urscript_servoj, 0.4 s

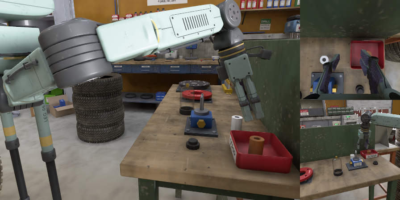R joints 20 106 -82 83 -91 87 50, 822 244 982, 34 9 -94, 25 -97 0, 58. Torso joints 616. Camera 826 -339 1157, -44 86 -27, 89 45 -2
servoj([0.3471, 1.8538, -1.4232, 1.4484, -1.5840, 1.5185, 0.8789])
rq_move(131)
set_torso([0.616])

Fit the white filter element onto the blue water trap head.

servoj([0.1898, 1.8615, -1.4632, 1.4184, -1.5980, 1.5206, 0.9813])
